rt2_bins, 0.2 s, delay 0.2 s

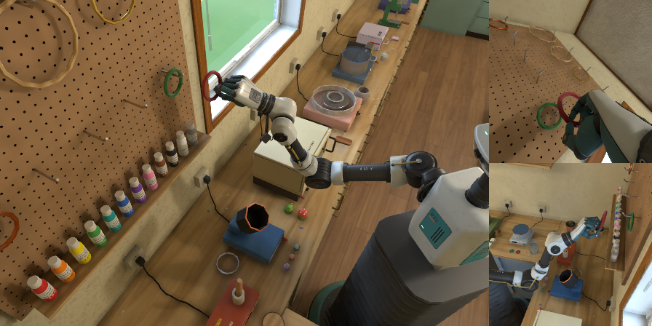R 614 -486 700, 78 -62 -9, 38 34 86, 0, tips 18 35 106, 19 55 108, 6 45 63, -11 42 56, -22 42 51. Camera 755 329 1303, -18 -64 -75, -96 27 0

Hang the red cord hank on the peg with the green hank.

0 137 127 131 128 128 128 255 128 128 128 128 128 128 128 128 128 128 128 128 128 128 128
